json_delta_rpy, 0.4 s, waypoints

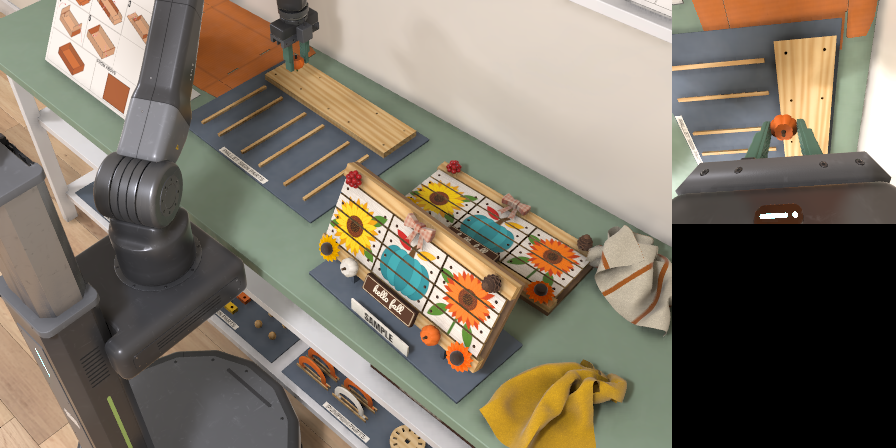R 658 221 121, 0 -1 -100, 100 -5 0, 36. Base. Camera -407 -930 1229, 49 48 -73, 68 -73 -2

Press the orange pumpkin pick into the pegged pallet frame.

{"arm": {"position": {"x": -27.9, "y": -151.1, "z": 0.6}, "rotation": {"roll": -0.2, "pitch": 0.5, "yaw": 0.5}, "grip": 0.00}, "base": {"forward": 0.1, "left": -0.2, "turn_left": 0.0}}
